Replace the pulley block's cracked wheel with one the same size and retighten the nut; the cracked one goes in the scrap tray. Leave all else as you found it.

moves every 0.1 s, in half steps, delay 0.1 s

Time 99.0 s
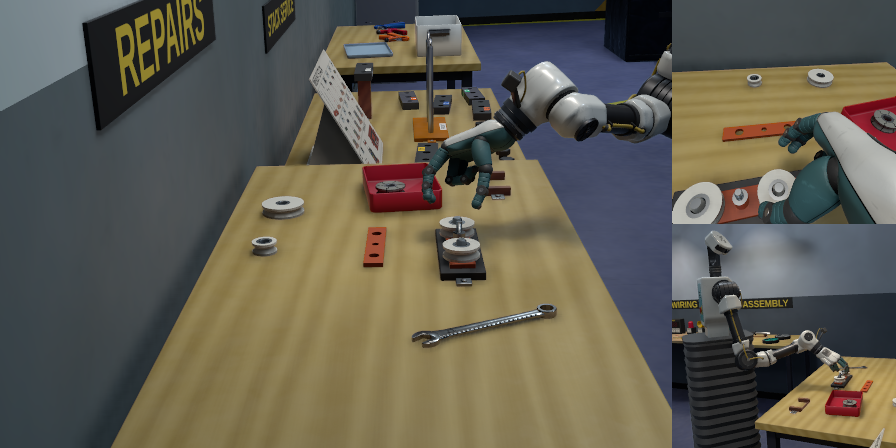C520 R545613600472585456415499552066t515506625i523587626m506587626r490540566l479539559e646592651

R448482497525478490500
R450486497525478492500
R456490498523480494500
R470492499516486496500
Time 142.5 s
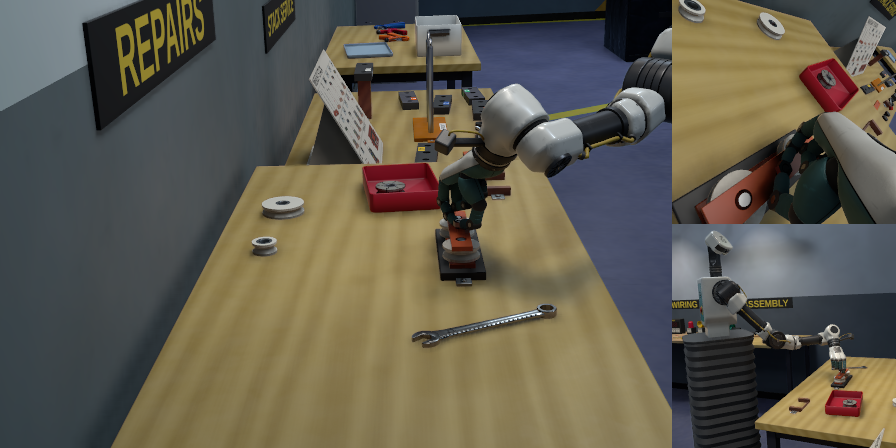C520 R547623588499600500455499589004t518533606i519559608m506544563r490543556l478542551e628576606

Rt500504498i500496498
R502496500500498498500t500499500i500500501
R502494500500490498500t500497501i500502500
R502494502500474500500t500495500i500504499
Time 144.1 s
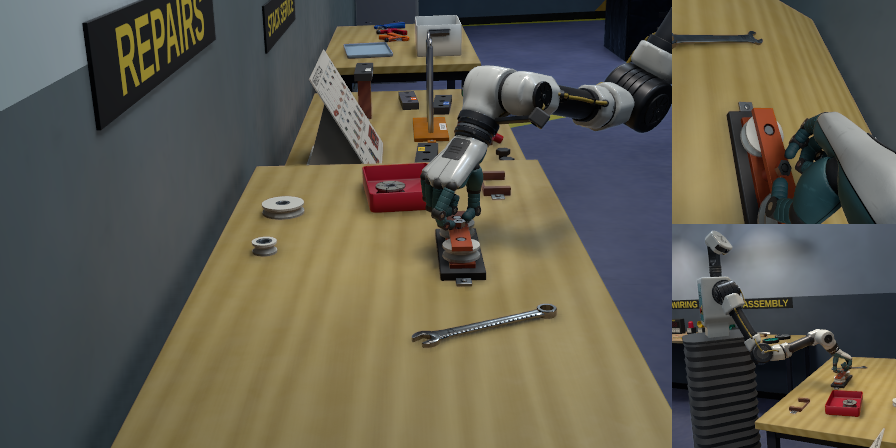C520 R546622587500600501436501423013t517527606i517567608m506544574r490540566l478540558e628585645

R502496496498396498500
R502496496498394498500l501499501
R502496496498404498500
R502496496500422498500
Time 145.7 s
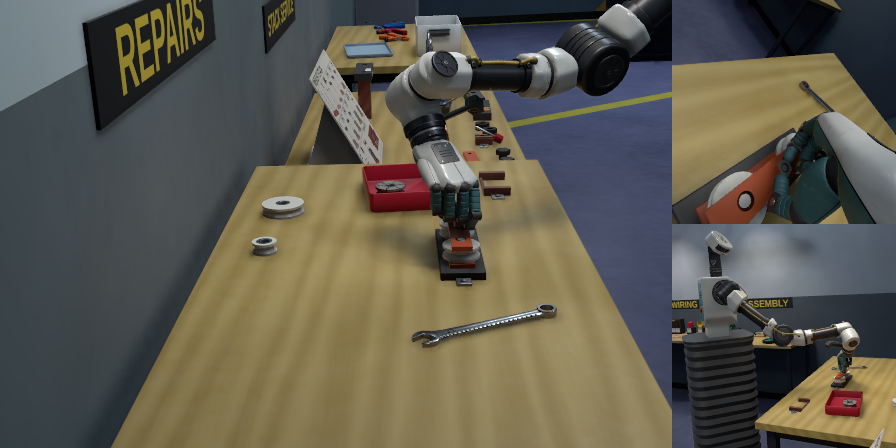C520 R546623586501600500540500408006t517531607i518561608m506544574r490540566l479539560e607567632

R502498504502586500500t501507497i501495496m500500497r500500497l500500498
R502498504500600500500t501510496i502492495l501500497
R504496504498606502500m500500497r500500497
R504496502498608502500t501508497i501491496m500500497r500500497l501501497
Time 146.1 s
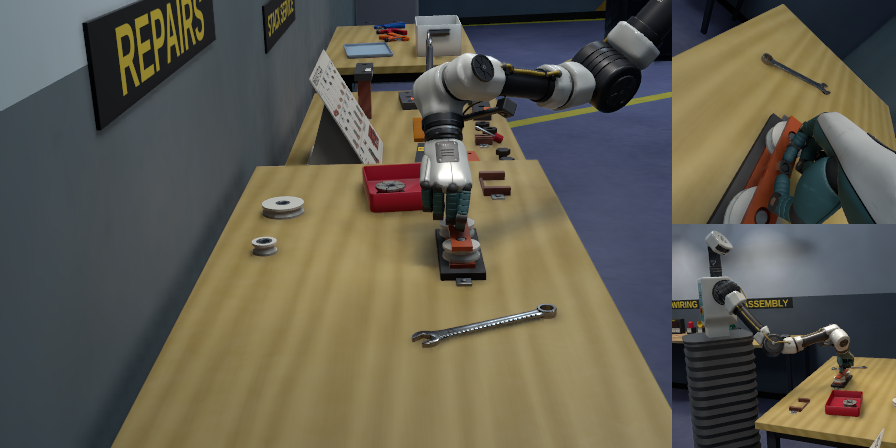C520 R545623587501600501488501401005t517532606i518560607m506544572r490540564l479539558e617578644

R504496502500608502500m500500497r500500497
R504496502500608500500m500500497l500500498
R504496500502610502500t502507497m500500497r500500497l500500498
R504498500502614502500m500500497l500500498
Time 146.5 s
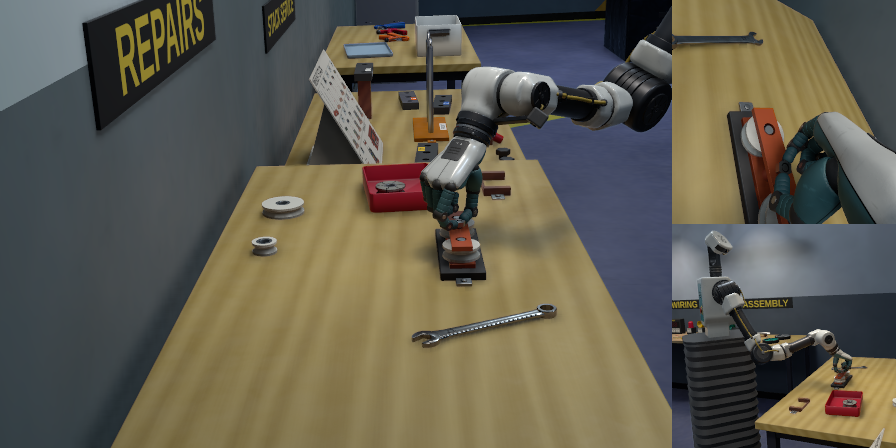C520 R546623588501600500423501436004t517533606i518560608m506544568r490540561l479540555e631587643

R504498500502614500500
R504498500502612500500m500500497r499501498l500501498
R504498498502614500500
R504498498502616500500
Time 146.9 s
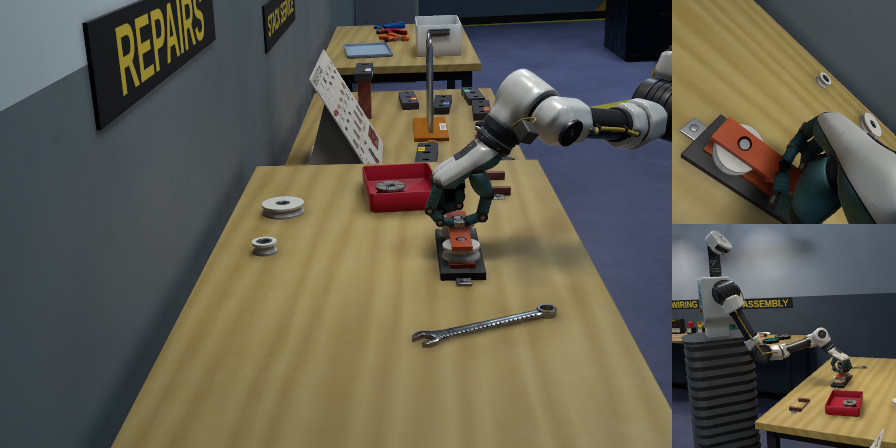C520 R546623588501600499400501510004t518533606i518559607m506544565r490540558l479540553e638589627

R504496498502614500500t501508496m500501499r500501499l500501499
R504496498502600500500
R502496498502582500500
R502496498502554500500r500502499
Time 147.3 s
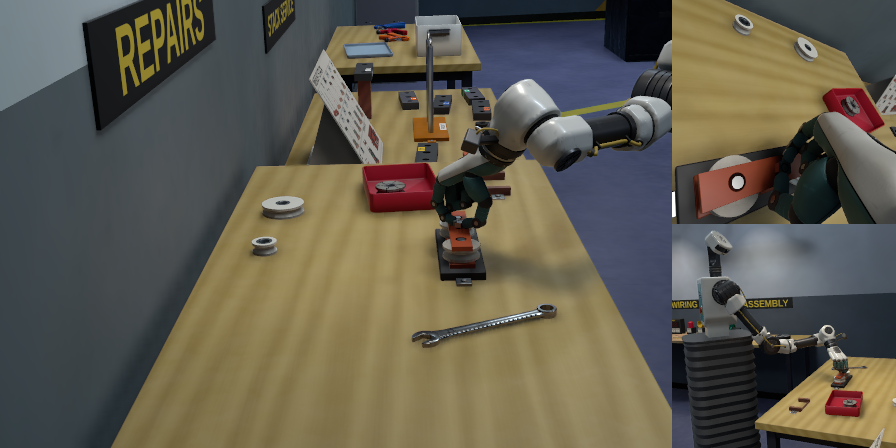C520 R547623588500600499436500577004t518533606i518559607m506545563r490542557l478541551e632580611

R502496500502524498500
hold
hold
R500496500t501505497i501494497
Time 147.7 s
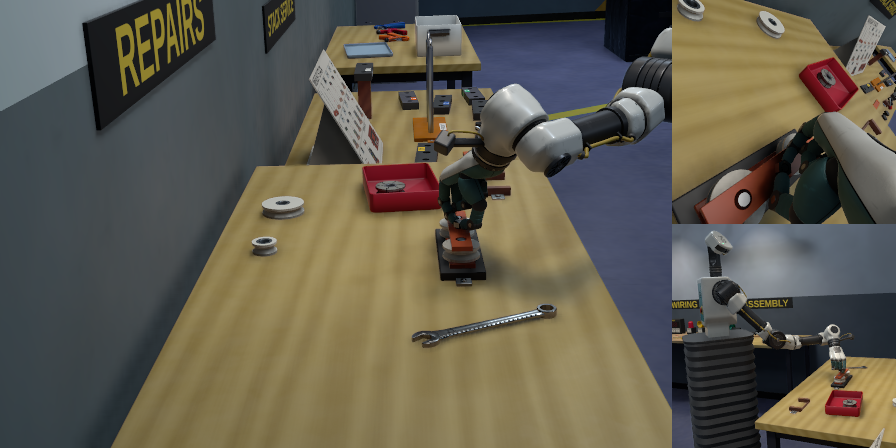C520 R547623588500600500456500590004t517533606i518559607m506545563r490543556l478541551e628575606

R500496500500496500500t500502499i500498499
R500494500500488500500t500499500i500501500
R500492500500474500500t500496500i500503500
R500494502500442498500t500494500i499506500m500500501r500500501
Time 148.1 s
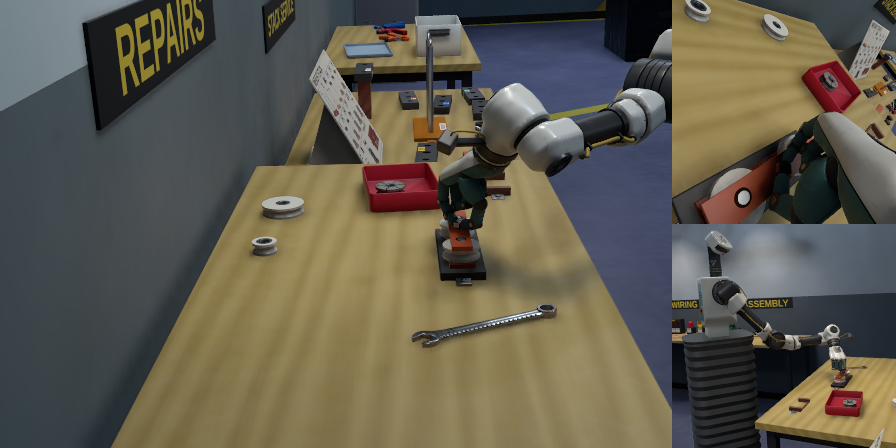C520 R547623587500600500451500587006t517532607i518561608m506545563r490543556l478541551e628576607

R500494502500408498500t500494500i499506500m500499505r500500503l501498503
R502496502500390500500m500500506r500498506l500498505
R502496500500386502500t501500500m500500506r500496505l500499504
R500496498500388500500t500502500m500500506r500498505l500500502
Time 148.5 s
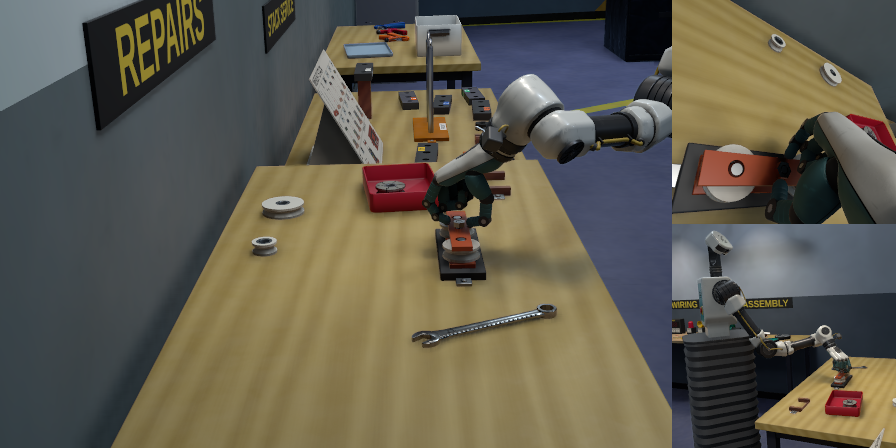C520 R546622588501600500409501540015t517525607i517567608m506544568r490542560l478539555e636585617

R500496498500386500500m500499505r500499505l500500502
R498496498498386500500t500501500r500501503
R500498498498386500500m500500502r500500502
R500496496498388500500r500500501l501500502
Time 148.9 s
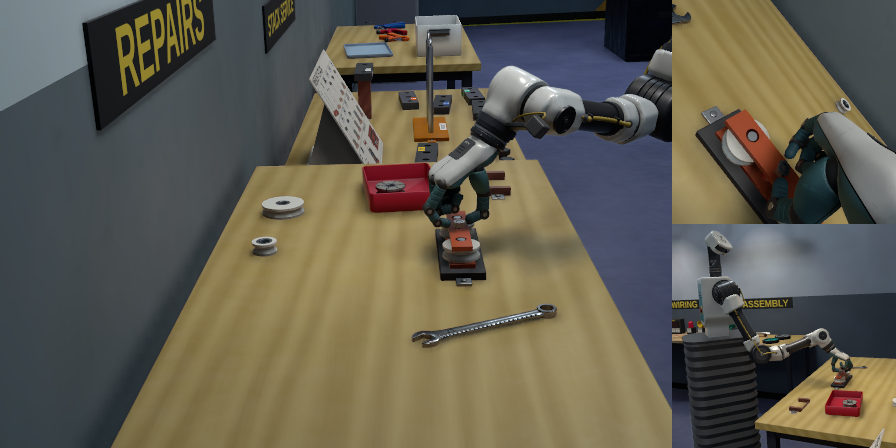C520 R546622588500600501412501452013t517527606i517567608m506543574r490540565l478539557e634588639

R502496496498392498500
R500496496498392498500
R500496496498396498500l500500501
R500496496498398498500l500500501
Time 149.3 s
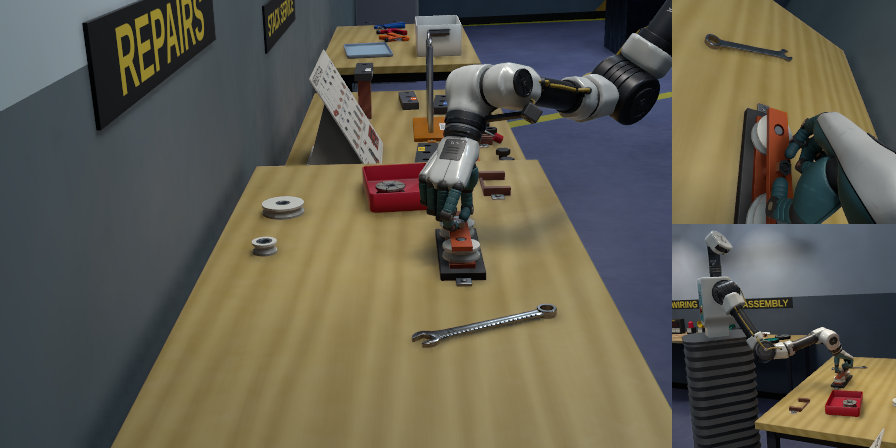C520 R546622587500600501460501408013t517528606i517567608m506544574r490540566l479539559e625583646

R502496496498396498500
R504496496498404498500
R504496496498420498500
R504496498500446500500
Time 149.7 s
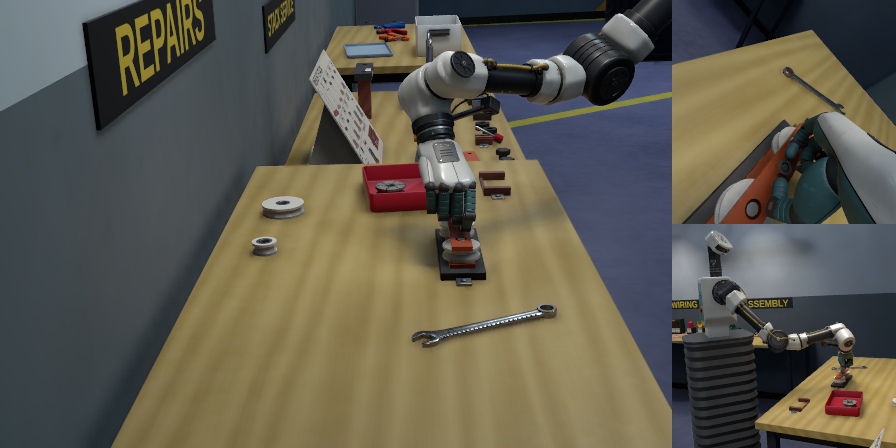C520 R545623587500600500527500404013t517528606i517567608m506544574r490540566l479539559e611572638

R504496498500472500500
Ri500499500
hold
hold
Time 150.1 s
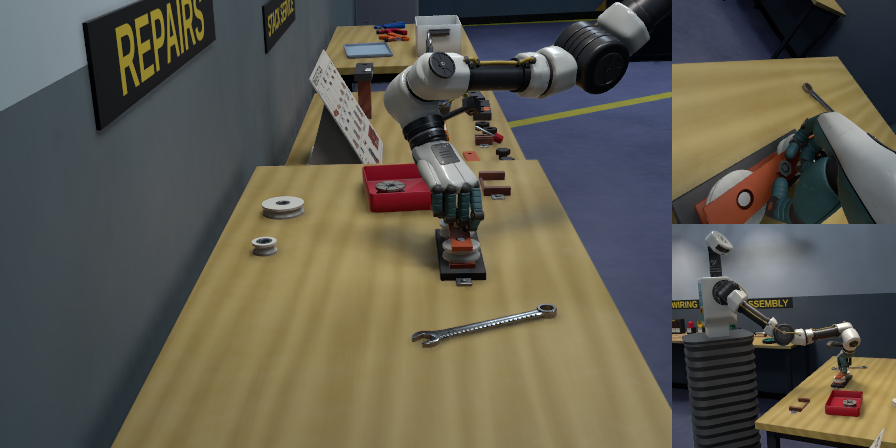C520 R546623586500600500545500411013t517528606i517567608m506544574r490540566l479539559e606566631

R504496500500502500500t500505500i501495500
hold
R504496500500504502500i501495500
R504496500500506502500i500495500
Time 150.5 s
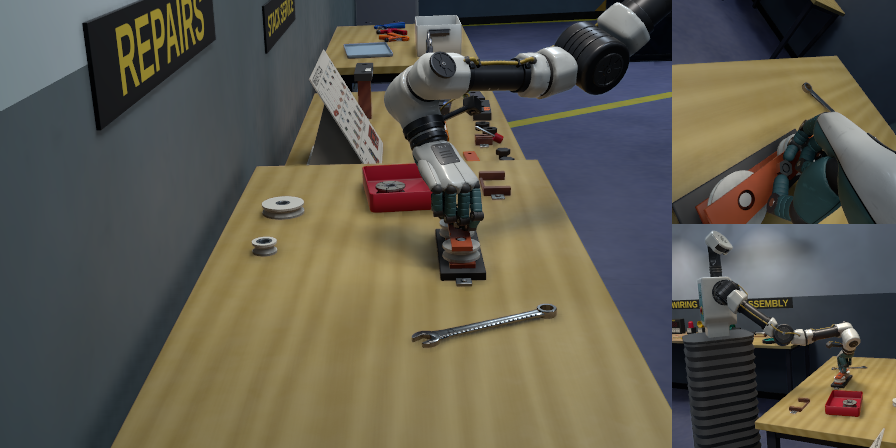C520 R546623586501600500544500410007t517531607i518563608m506544574r490540566l479539559e606566631

R504496500500516500500t500497500i500495500
R502496500500528500500t500497499i500499499
R502498502500558500500t501502498i501497498m500500499r500500499l500500499
R502498504500586500500t501507497i501494496m500500497r500500497l500500497
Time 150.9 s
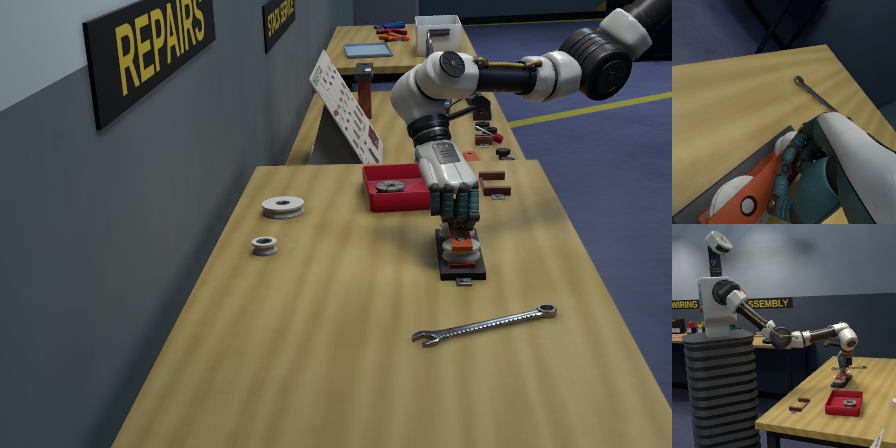C520 R546623586500600500530500405007t517529606i518560608m506544574r490540566l479539559e609569634

R504498504500602500500t501509497i502492496l501500497
R504496504500604502500m500500497r500500497
R504496502500608502500t501508497i502490495m500500497r500500497l501501498
R504496502500608502500m500500497l500500498
